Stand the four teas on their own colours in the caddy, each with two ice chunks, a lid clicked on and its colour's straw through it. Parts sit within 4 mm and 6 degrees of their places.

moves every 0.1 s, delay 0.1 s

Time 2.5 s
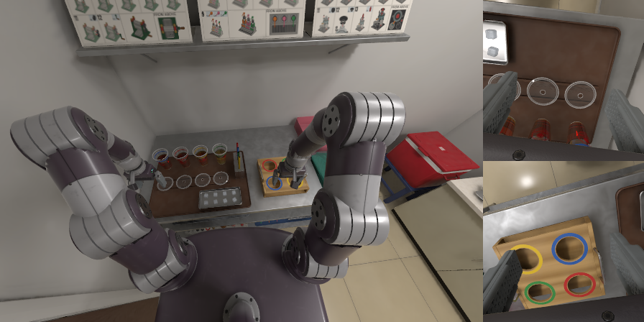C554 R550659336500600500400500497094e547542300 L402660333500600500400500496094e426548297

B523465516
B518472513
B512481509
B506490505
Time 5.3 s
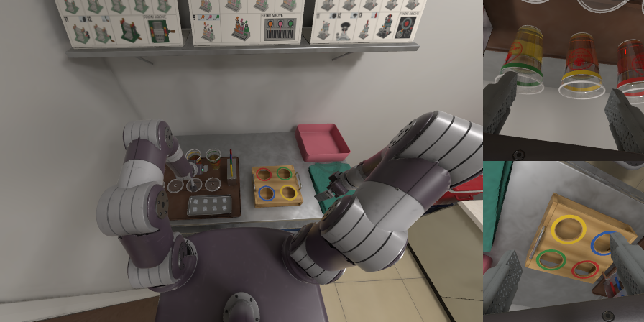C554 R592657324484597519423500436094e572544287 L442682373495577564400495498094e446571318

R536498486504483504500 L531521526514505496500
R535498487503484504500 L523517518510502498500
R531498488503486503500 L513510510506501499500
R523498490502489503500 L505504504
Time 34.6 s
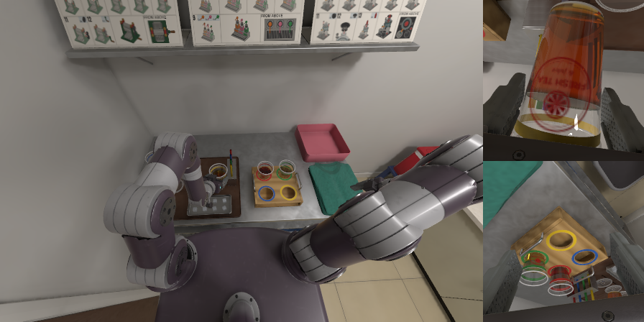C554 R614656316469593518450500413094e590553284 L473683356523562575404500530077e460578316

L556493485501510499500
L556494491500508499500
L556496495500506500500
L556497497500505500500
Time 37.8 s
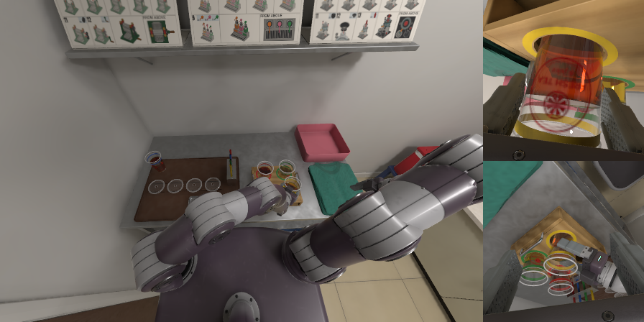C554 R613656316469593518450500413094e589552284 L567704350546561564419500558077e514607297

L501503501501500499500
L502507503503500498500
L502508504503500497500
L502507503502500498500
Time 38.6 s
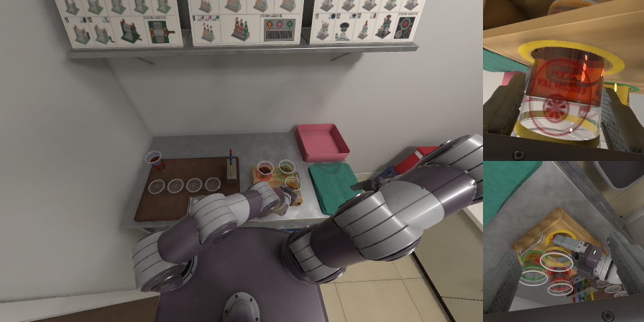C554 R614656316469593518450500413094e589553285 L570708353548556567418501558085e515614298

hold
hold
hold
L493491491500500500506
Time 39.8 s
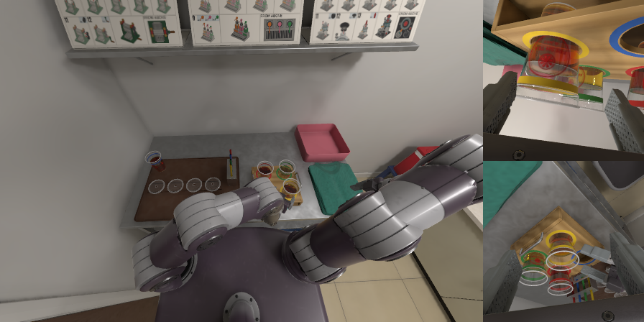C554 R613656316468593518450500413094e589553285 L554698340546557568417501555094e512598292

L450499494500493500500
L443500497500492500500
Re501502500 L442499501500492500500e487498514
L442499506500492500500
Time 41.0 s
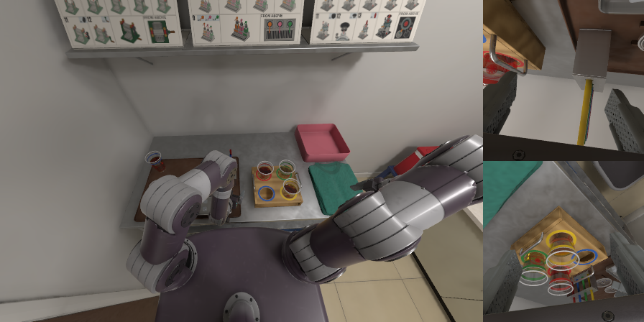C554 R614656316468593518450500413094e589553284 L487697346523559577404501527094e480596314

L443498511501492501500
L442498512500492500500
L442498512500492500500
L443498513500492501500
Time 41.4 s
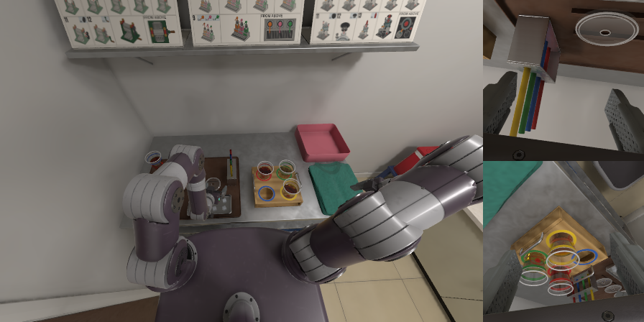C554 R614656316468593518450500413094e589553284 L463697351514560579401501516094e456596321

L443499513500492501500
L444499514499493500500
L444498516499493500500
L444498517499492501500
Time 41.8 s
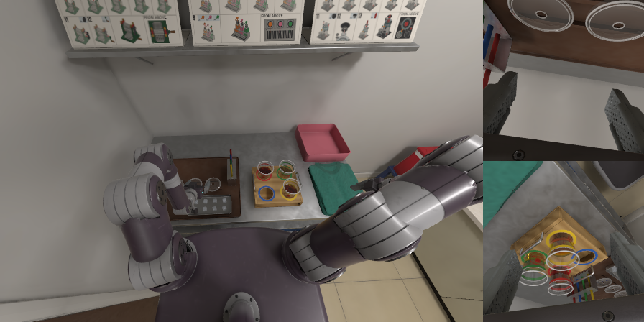C554 R614656316468593518450500413094e590553284 L440697357506560580400501506094e433594320

L445498517500492501500
L446499516500492500500
L446498517499492500500
L446498517499492501500
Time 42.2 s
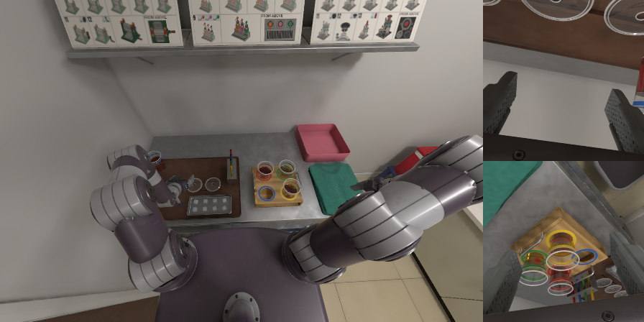C554 R614656316469593518450500413094e590553284 L417696365497560580400501495094e419593316

L446498518499492501500
L446498518499493501500
L447498517499493500500
L448497516499492500500
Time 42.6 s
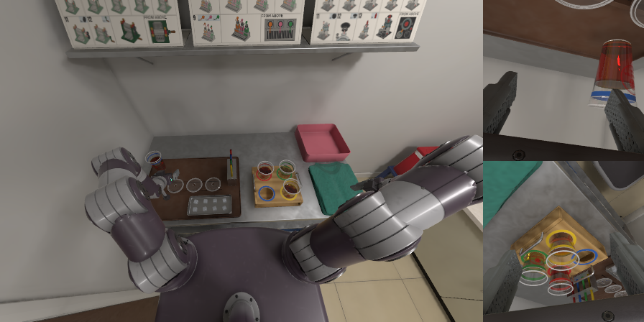C554 R614656316469593518450500413094e590553284 L394696374488561578401501485094e410594314

L452497516500493500500
L460498513500494501500
L472498509500495501500
L486498504
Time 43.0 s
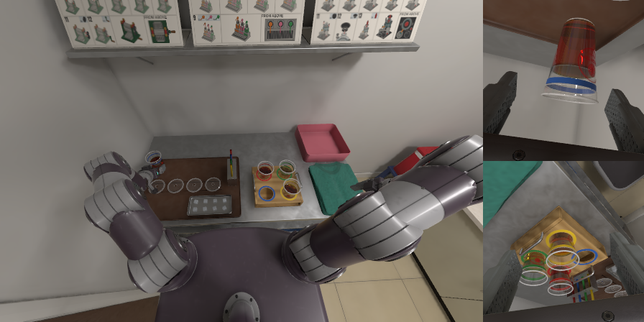C554 R614656316469593518450500413094e590553284 L373696381481561577403500476094e404598313

L497498501500499500500
hold
hold
hold
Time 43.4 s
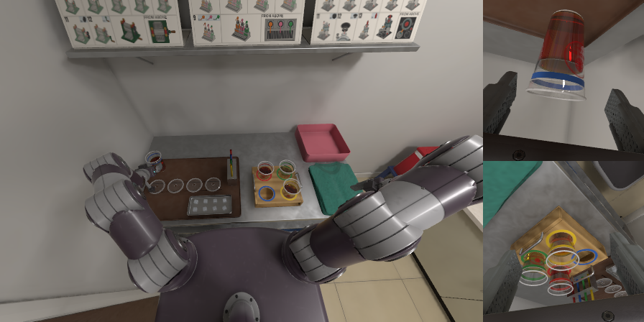C554 R614656316469593518450500413094e590553284 L370696382479561576404500473094e403599314

hold
L501500500
hold
L501499499
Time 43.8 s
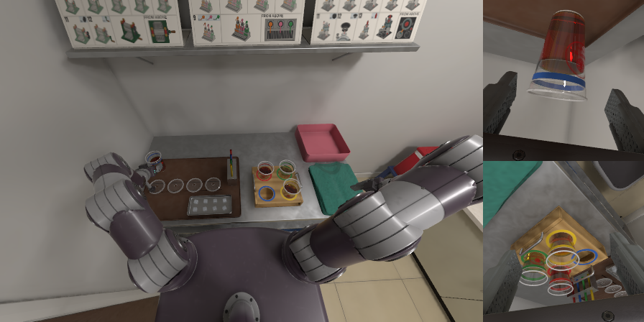C554 R614656316469593518450500413094e590553284 L370696382479561576404500473094e403599314

hold
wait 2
L498506507
L496513516
L494518523
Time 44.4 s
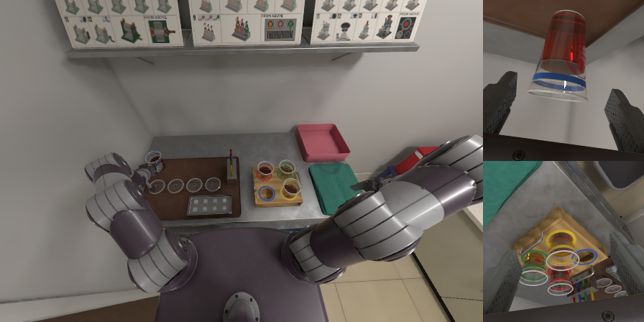C554 R614656316469593518450500413094e590553284 L370697384479561576404500473094e403600315

L493520527
L492521527
L492519525
L494516521
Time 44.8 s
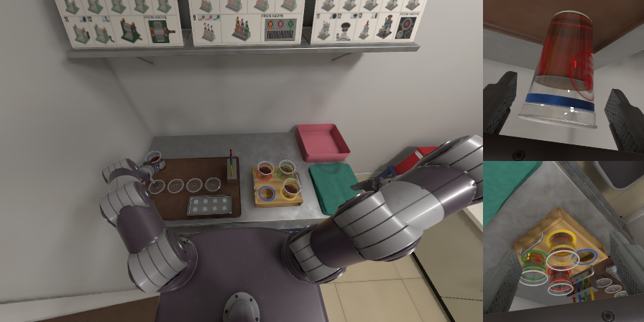C554 R614656316469593518450500413094e590553284 L367706395480562576403501474094e404614318

L496512516
L497506508
hold
hold
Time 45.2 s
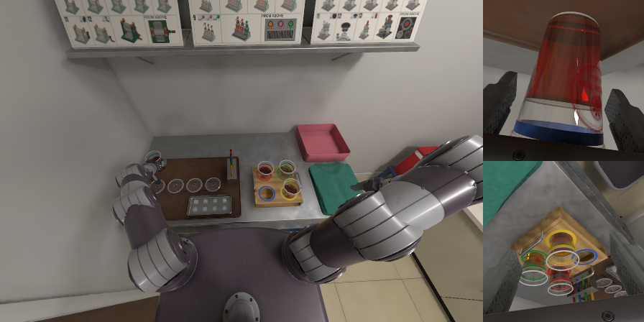C554 R614656316469593518450500413094e590553284 L365712402480562576403501474094e405625320

L500499499500500501479
hold
L500499499500500500500
hold
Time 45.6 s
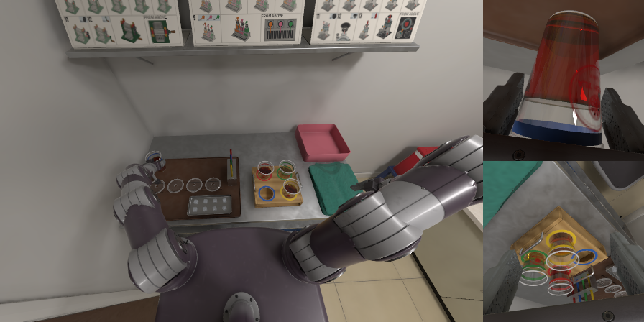C554 R614656316469593518450500413094e590553284 L365712402479562576404500474079e405625320

hold
hold
L501490495
L502480489
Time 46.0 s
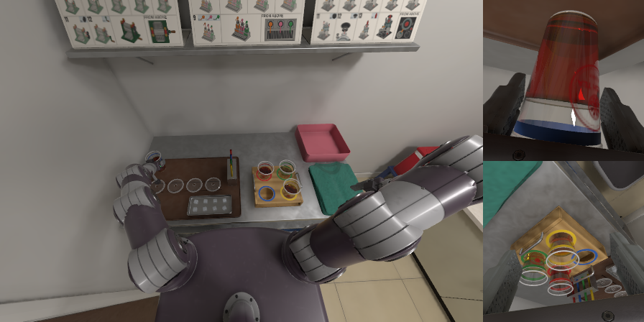C554 R614656316469593518450500413094e590553284 L365712402479562576404500474077e405625320

L506471480501502500500
L512470469500504500500
L517470462500506500500
L522473458500507500500
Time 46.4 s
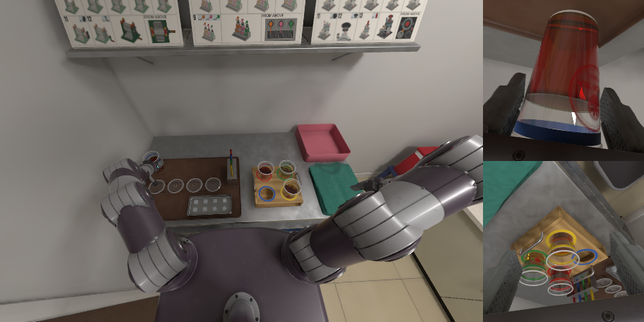C554 R614656316469593518450500413094e590553283 L368702393481562576403500476077e404610318

L529476459500508499500
L534479463500508499500
L542483470501507500500
L548487476501507500500
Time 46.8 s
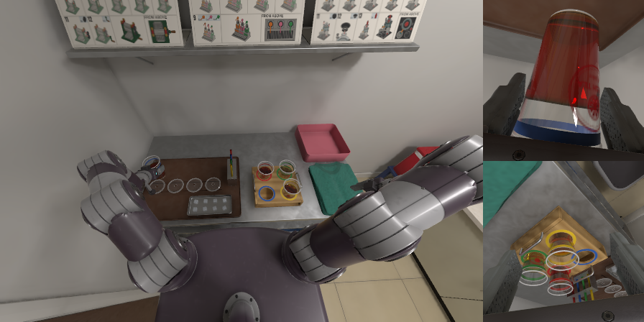C554 R614656316469593518450500413094e590553284 L379692376489562578401500486077e403593311

L552490482500507500500
L554492487501506499500
L555493489501506499500
L557493488501506500500
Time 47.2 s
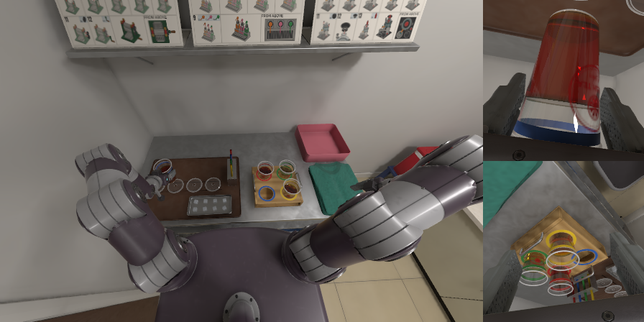C554 R614656316469593518450500413094e590553284 L400688368495562578400500494077e411585311

L556493489501506500500
L556493488501506499500
L556493488500507499500
L556494488500507499500
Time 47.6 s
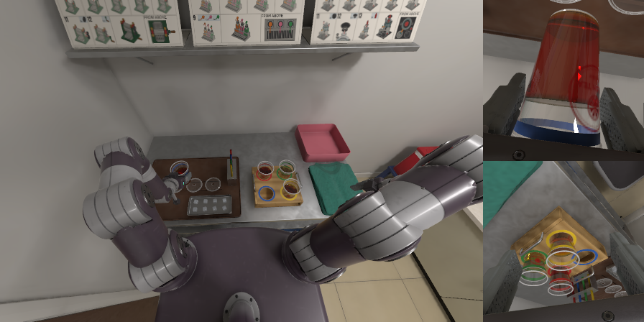C554 R614656316469593518450500413094e590553284 L424686363501562579400500502077e424582314

L555494489501506499500
L555493489501506499500
L556493488501506500500
L556494487501506500500
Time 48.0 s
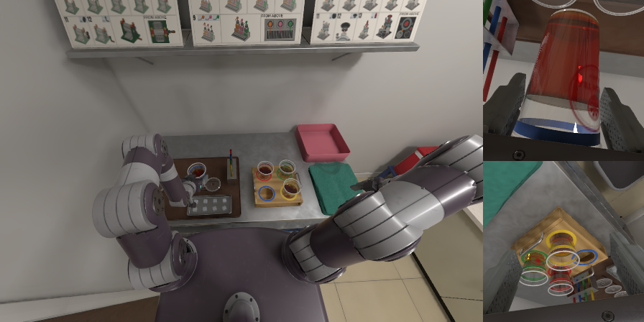C554 R614656316469593518450500413094e590553284 L447684358508562578401500510077e441579316

Re500501500 L556494487500506499500e551497499
L556493488500506499500
L555494489500506499500
L555495490501506499500
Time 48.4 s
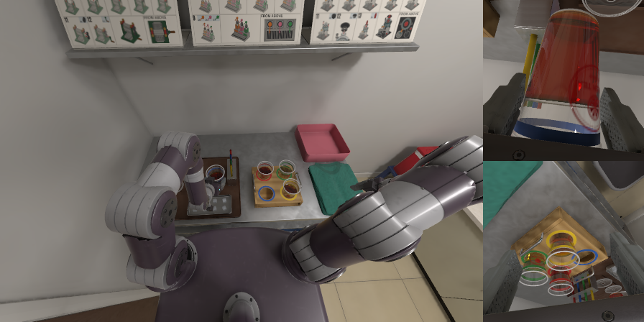C554 R614656316469593518450500413094e589553284 L470682353514562577402500518077e463578315

L555496492501506499500
L556497494500507499500
Re502496501 L556497496500506499500
L555497497500506500500
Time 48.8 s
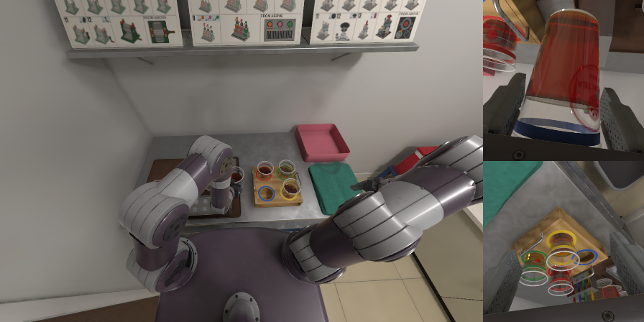C554 R614656316469593518450500413094e589553284 L494681350521561576404500526077e483576308

L555497498500506500500
L554498498500506499500
L552499498500506499500
L547501498500505500500
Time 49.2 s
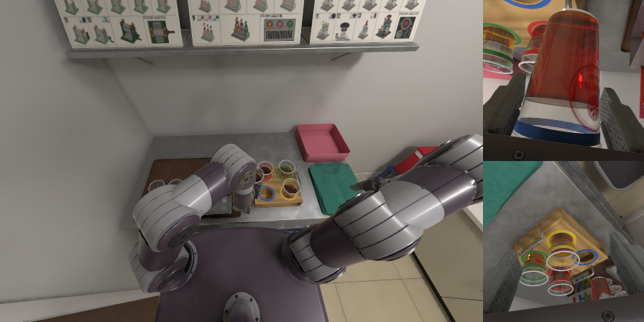C554 R614656316469593518450500413094e589553284 L518681350527561574406500534077e496577301

L536507499500504500500
L524516499500503499500
L513525499500502499500
L504531499
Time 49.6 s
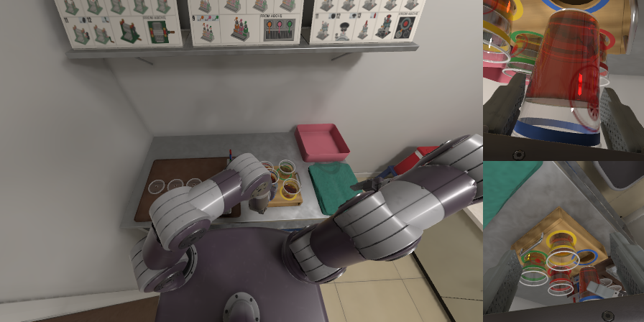C554 R613656316469593518450500413094e589553284 L535685350531562573408500539077e503582298

L499533500
L497533500
L497528499
L496522499
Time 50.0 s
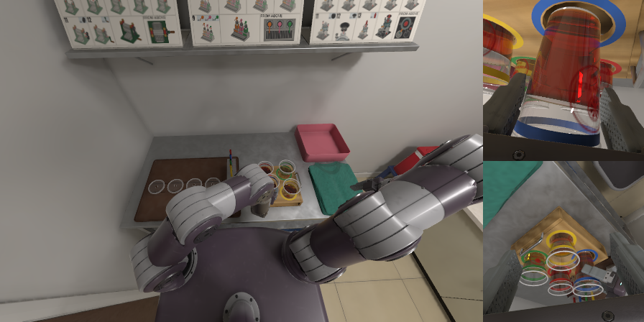C554 R613656316469593518450500413094e589553284 L537699350531562572408500540077e507596300

L497511499
hold
hold
hold
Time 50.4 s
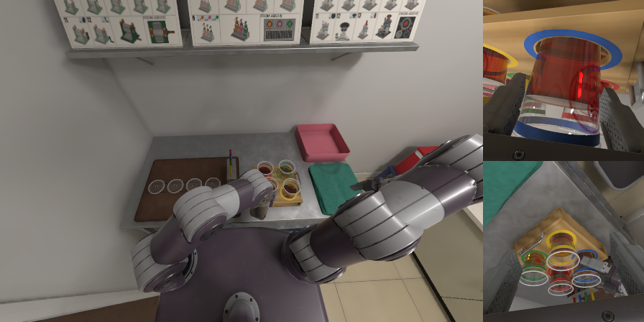C554 R613656316469593518450500413094e589553284 L536705350531562572408500540077e508602300

hold
L497498499
hold
hold
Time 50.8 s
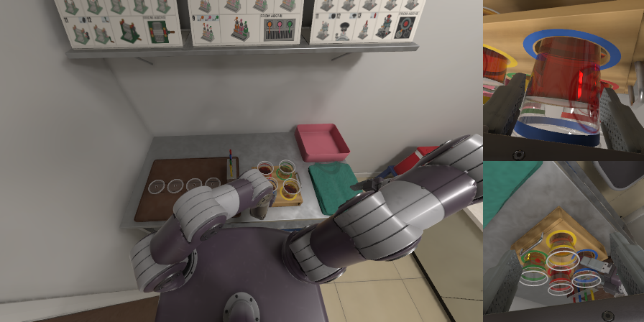C554 R613656316469593518450500413094e589553284 L536705350531562572408500540077e508601300

hold
L499502499502500499500
L499506499503500498500
L498508498503500498500
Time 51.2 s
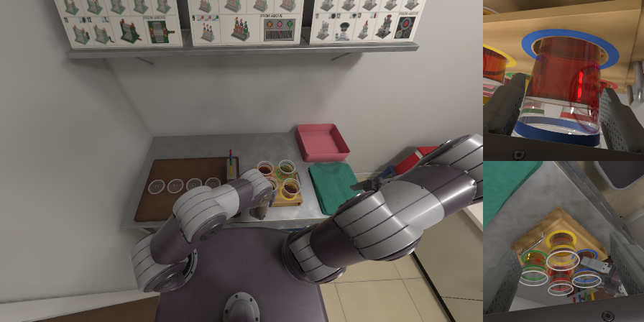C554 R613656316469593518450500413094e589553284 L536706350532561573408500540077e508602301

L499506498503500498500
L499505499
L499503500501500500511
hold
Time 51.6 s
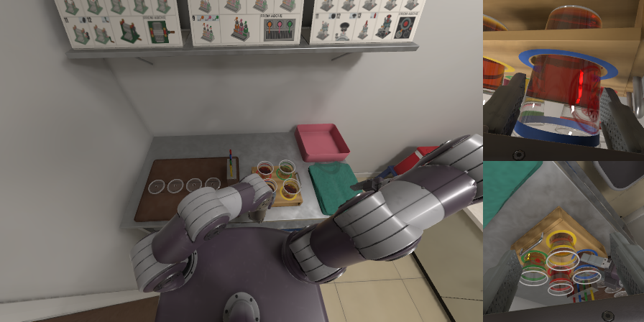C554 R613656316469593518450500413094e589553284 L536709350533557575408501540077e508607300

hold
hold
hold
hold
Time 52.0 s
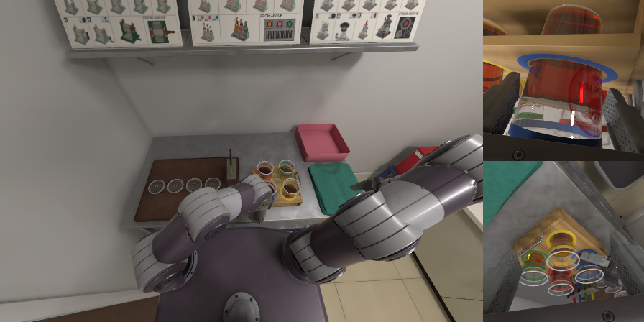C554 R613656316469593518450500413094e589553284 L536710350533557575408500540088e508608300

L495492490500500499506
L492484481
L491476479500500500500
L491471482
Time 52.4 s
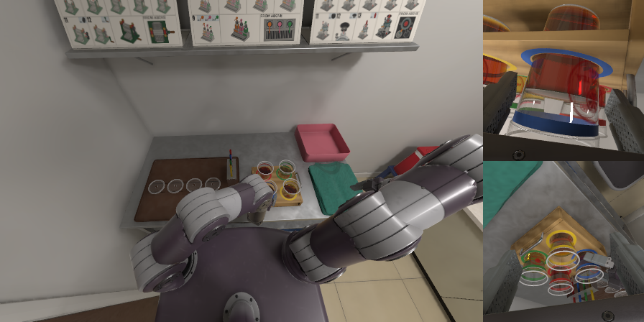C554 R613656316469593518450500413094e589553284 L534706346533557575408501540094e508605298

L492467488
L489468494498499501500
L478481497494497502500
L464496497491495502500
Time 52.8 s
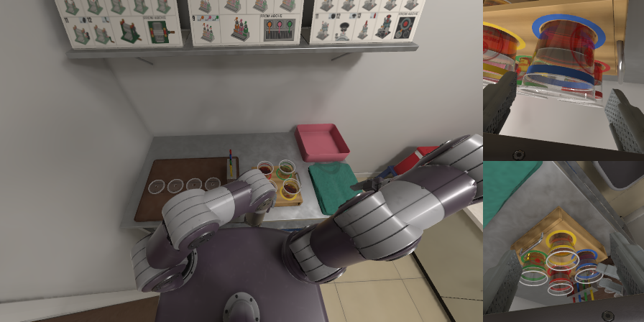C554 R613656316468593518450500413094e589553285 L530694341533559574408501540094e507591295

L452507496488494503500
L445512495486494503500
L442514494485493503500
L441514494485493504460
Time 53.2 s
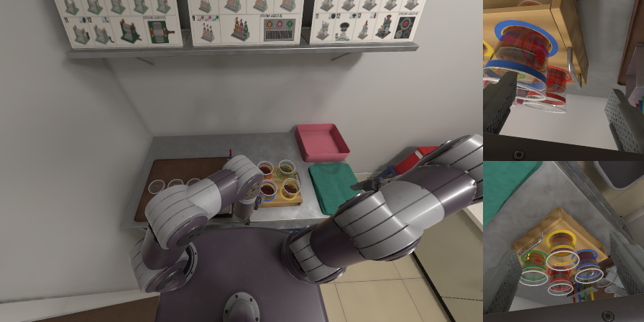C554 R613656316468593518450500413094e589553284 L512695339525571565405504532094e498585301

L442513494485493504460
L441513493484493504460
L441512493484493504478
L441512493485492505500
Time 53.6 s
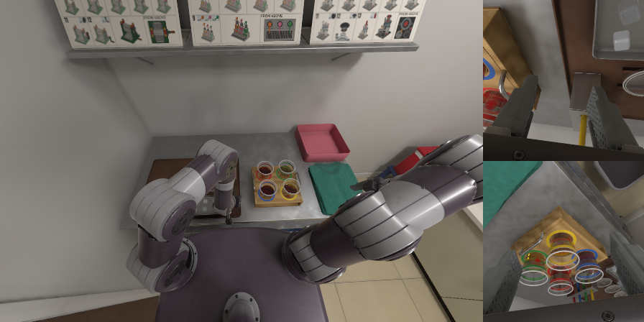C554 R614656316468593518450500413094e589553284 L488701336515586549402505522054e481582312

L442512493485492505500
L442512493485493504500
L441512492485493504500
L442511492484493503500
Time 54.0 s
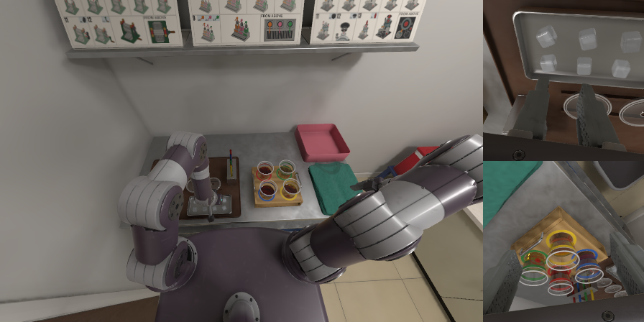C554 R614656316468593518450500413094e589553284 L464706333507595530401504510031e461582321

L443511492484493503500
L446510493486493503500
L456508494488494502500
L469505495491496502500
